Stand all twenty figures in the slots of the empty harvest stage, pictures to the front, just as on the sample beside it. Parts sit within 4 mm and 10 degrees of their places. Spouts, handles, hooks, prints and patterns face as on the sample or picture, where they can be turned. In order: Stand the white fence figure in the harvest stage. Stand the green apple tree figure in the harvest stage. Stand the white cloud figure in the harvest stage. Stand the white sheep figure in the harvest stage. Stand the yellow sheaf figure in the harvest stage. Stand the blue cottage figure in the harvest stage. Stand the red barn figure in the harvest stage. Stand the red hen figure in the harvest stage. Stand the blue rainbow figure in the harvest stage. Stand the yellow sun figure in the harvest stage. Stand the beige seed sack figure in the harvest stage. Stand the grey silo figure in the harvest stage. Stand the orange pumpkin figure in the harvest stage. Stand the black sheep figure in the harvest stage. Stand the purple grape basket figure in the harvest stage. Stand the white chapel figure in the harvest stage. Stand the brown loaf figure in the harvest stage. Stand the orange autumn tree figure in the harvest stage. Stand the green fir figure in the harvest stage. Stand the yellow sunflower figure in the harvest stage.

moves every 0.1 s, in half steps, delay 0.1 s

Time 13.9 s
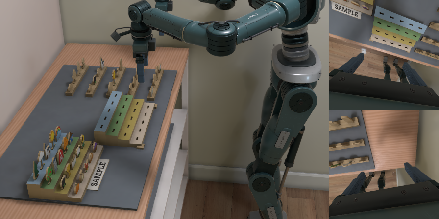C532 R488742798499600500508500600110e556716815 L472722658500600500508500600110e532671614

hold
B501501501
B502505504
B505510508
B507515512
B509519515
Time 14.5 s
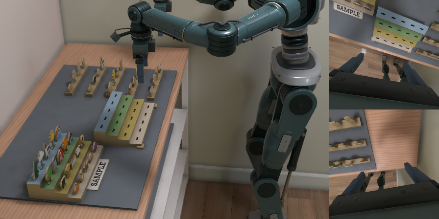C532 R485742793499600500506500600110e552716810 L471722654500600500506500600110e532671609

B511523519
B513527522
B515530525
B516533527
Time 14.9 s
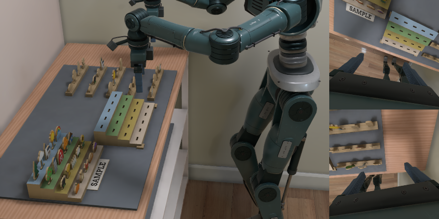C532 R476742776499600500501500600110e540716796 L470722636500600500500500600110e533671593

B517535529
B517537530
B517539531
B518539531
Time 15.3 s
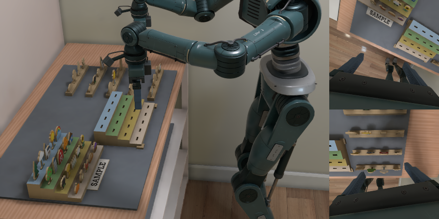C532 R463742749499600500492500600110e526716774 L469722610500600500492500600110e536671572

B518539531
B518537531
B517536530
B516534528
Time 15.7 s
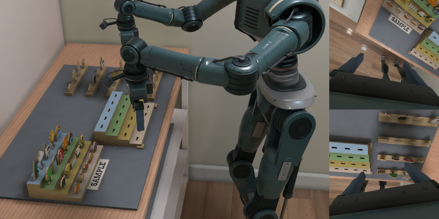C532 R451742716499600500482500598110e512716751 L472722578500600500481500598110e541671550

B515532526
B513529523
B512525520
B510520517
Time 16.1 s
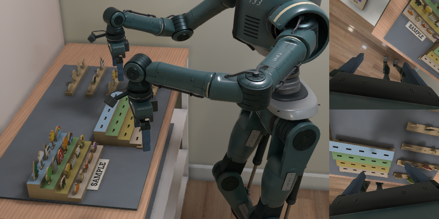C532 R445742695499600500476500597110e504716732 L475722558500600500475500597110e547671534

B508516514
B505512510
B503507505
hold
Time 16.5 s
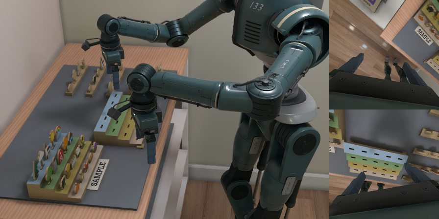C532 R443742683499600500472500596110e500716723 L477722547500600500471500596110e549671527

hold
hold
hold
hold
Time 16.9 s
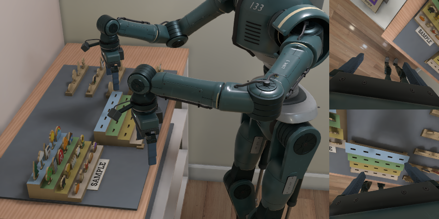C532 R443742683499600500472500596110e500716723 L477722548500600500472500596110e549671527

hold
R497496504501496502500
R494486505501490506500e495488513
R487472510502484508500e490478525
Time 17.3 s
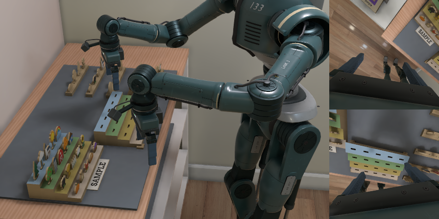C532 R442741684497600500469499595110e500715725 L477722547500600500472500596110e549671527

R484460517503476512500e487466537
R484452523505468515500e486456549
R490446529508460516500e488446559
R495444536510456513500e492438566
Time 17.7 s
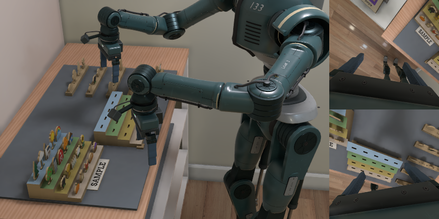C532 R440733687489599502452493587110e497706734 L477722547500600500472500596110e549671527

R504446540511454510500e498428570
R514450549512452507500e507422576
R526458554514452502500e520422579
R540468561514452498500e530422577
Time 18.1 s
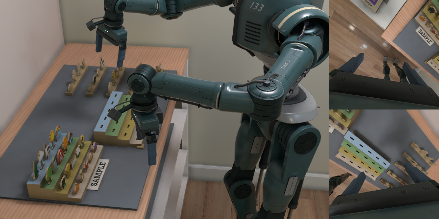C532 R441722697480598506426481565110e499690750 L477722547500600500472500596110e549671527

R552476562512456492500e543426577
R561484564508462489500e551430569
R567492561504466485500e560436565
R573498556501470484500e565446558
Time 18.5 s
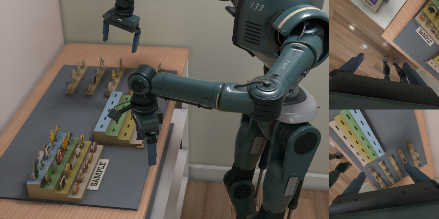C532 R453718710483598508409481537110e509675765 L477722547500600500472500596110e549671527

R573502547499476483500e563456548
R572504539496482482500e561468540
R563504530493486486500e552476531
R552504522492488488500e546482522
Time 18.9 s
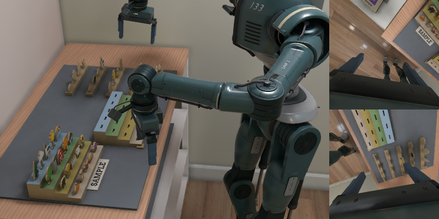C532 R468718719494600504403493521110e523667774 L477722547500600500472500596110e549671527

R540504514493492490500e534488515
R526504508497496493500
R512502503
hold
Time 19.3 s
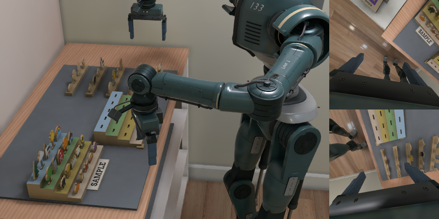C532 R476719722500600500401500516110e528666776 L477722547500600500472500596110e549671527

hold
hold
R500504500 L500504500
R500514500e500512500 L500514500e500514500
R500528500e500528500 L500528500e500530500
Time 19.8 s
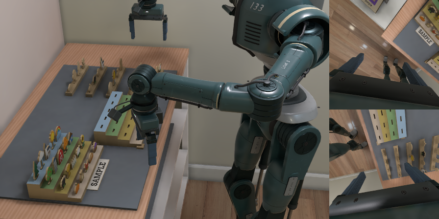C532 R476720722500600500401500516110e528666776 L477722547500600500472500596110e549672527

R498540501e500538500 L500542500e500540500
R498550501e500540500 L500550500e500542500
R500548500e500540500 L500548500e500542500
R500542500e500540500 L500542500e500540500
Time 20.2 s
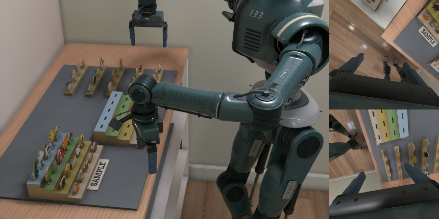C532 R476730722500600500401500516110e528675776 L477733547500600500472500596110e549681527

R500536500e500540500 L500536500e500538500
R500536500e500540500 L500536500e500538500
R500538500e500540500 L500538500e500540500
R500540500e500540500 L500540500e500540500
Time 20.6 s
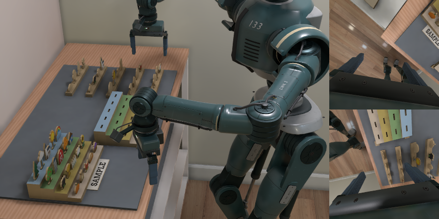C532 R476737722500600500401500516110e528683776 L477740547500600500472500596110e549689527

R500540500e500540500 L500540500e500540500
R500540500e500540500 L500540500e500540500
R500540500e500540500 L500538500e500540500
R500540500e500540500 L500540500e500540500
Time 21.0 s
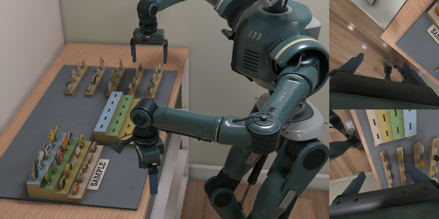C532 R476746722500600500401500516110e528692776 L477749547500600500472500596110e549698527

R500538500e500540500 L500538500e500540500
R500528500e500538500 L500530500e500536500
R500516500e500528500 L500516500e500524500
R500504500
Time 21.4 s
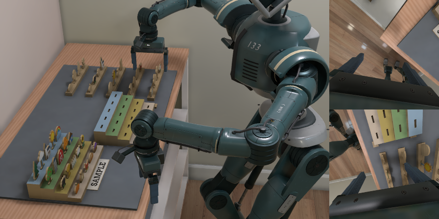C532 R476753722500600500401500516110e528700776 L477756547500600500472500596110e549705527

hold
hold
hold
R500504500500500500460
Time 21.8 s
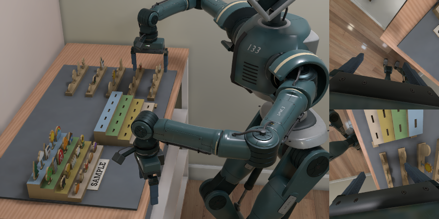C532 R476753722500600500401500516110e528700776 L477756547500600500472500596110e549705527

R501510497500498500460 L510502502
R503522496497498499460 L521500508
R504548498497500499460 L542500513
R503568501500500500460 L561500517
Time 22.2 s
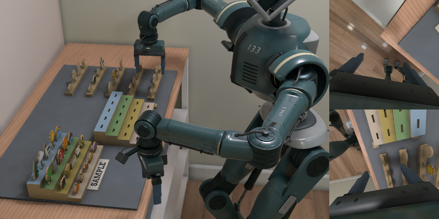C532 R476758722500600499401501516079e528700776 L482756549500600500472500596110e553705525

R500562500501500502460 L576500519
R500544500500500500460 L582500523
R500524500500500500465 L585500524
L585500524
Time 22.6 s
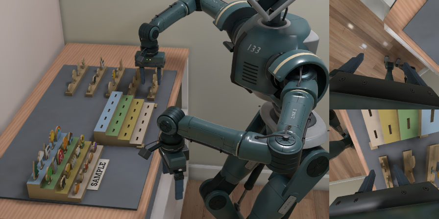C532 R476768722500600499401501516043e527701776 L499756554500600500472500596110e566705520

L579500522
L569500520
L550502516
L531502510
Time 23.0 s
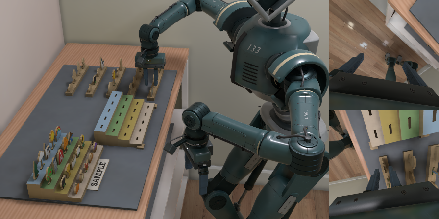C532 R476768722500600499401500516026e527701776 L514756558500600500472500596110e576704518

L513500505
hold
L500500500
hold
hold
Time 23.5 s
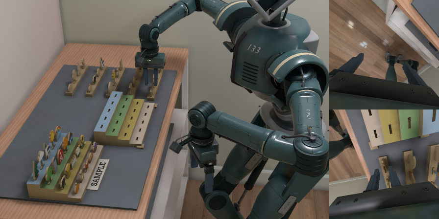C532 R476768722500600500401500516026e527701776 L515756559500600500472500596110e578704517

R500528500
R500550500500500500490
R502546499
R500526500500500500479
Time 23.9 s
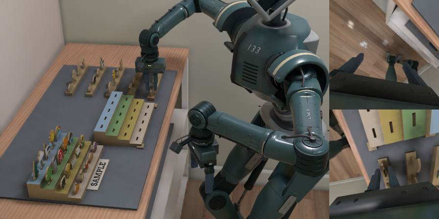C532 R476775722500600499401500516016e526703776 L515756558500600500472500596110e578704517

hold
hold
hold
R500498500
R499480498
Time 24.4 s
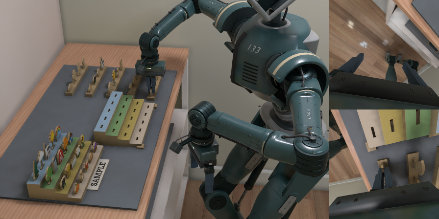C532 R476777722500600499401500516004e526703775 L515756558500600500472500596110e578704517

R497458495
R490446474
R481446447e456506481
R468466413
